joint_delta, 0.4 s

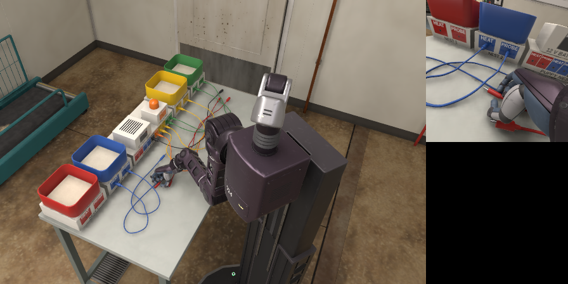R joints 0 -1 94 83 45 -69 -40, 181 -467 1, 39 25 -89, 55 -83 1, 9, tips 14 24 90, 15 55 92, 5 36 62, -8 34 55, -18 33 50. Torso joints 839. Base. Camera 511 497 1262, -37 -61 -70, -87 49 4

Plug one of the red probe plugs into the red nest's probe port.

R499502502489503501497493t500504500i501494500m500500499r500500500l500500500 B500500500
